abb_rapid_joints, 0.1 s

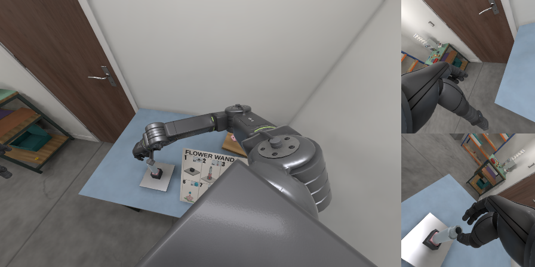R joints 49 43 -69 117 -142 65 -145, 472 -79 217, 1 -3 -100, 81 58 -1, 25, tips 12 20 105, 20 57 105, 5 58 105, -9 34 51, -19 34 46. L joints 114 49 -110 105 73 -65 61, 575 198 425, 0 0 -100, -100 0 0, 81, tips 13 10 103, 18 -89 104, 3 -90 105, -11 -90 102, -24 -88 86. Torso joints 838. Base. Head -44 51. Camera 108 -53 742, 44 -44 -78, -70 -72 0
T_ROB_R: MoveAbsJ [49.1,43.0,-69.4,117.2,-141.6,65.0,-144.7], vmax, fine, tool0;
T_ROB_R: g_MoveTo 24.7;
T_ROB_R: Set_thumb [12.1,20.4,104.7];
T_ROB_R: Set_index [20.0,57.5,105.0];
T_ROB_R: Set_middle [5.3,57.9,105.1];
T_ROB_R: Set_ring [-8.7,34.0,50.7];
T_ROB_R: Set_little [-18.6,33.9,46.3];
T_ROB_L: MoveAbsJ [114.2,49.1,-109.5,105.1,72.8,-64.7,61.4], vmax, fine, tool0;
T_ROB_L: g_MoveTo 80.6;
T_ROB_L: Set_thumb [12.7,10.4,103.3];
T_ROB_L: Set_index [17.7,-89.1,104.2];
T_ROB_L: Set_middle [3.4,-89.6,105.2];
T_ROB_L: Set_ring [-10.5,-90.1,102.1];
T_ROB_L: Set_little [-23.7,-87.9,85.7];
Set_torso [837.9];
Set_base [0.0,0.0,0.0];
Set_head [-44.3,51.4];

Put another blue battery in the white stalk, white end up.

T_ROB_R: MoveAbsJ [49.7,43.1,-69.2,117.7,-141.0,65.7,-144.7], vmax, fine, tool0;
T_ROB_R: g_MoveTo 24.8;
T_ROB_R: Set_thumb [12.0,20.4,104.7];
T_ROB_R: Set_index [20.0,57.9,105.0];
T_ROB_R: Set_middle [5.3,58.2,105.1];
T_ROB_R: Set_ring [-8.8,33.8,51.9];
T_ROB_R: Set_little [-17.7,33.4,47.9];
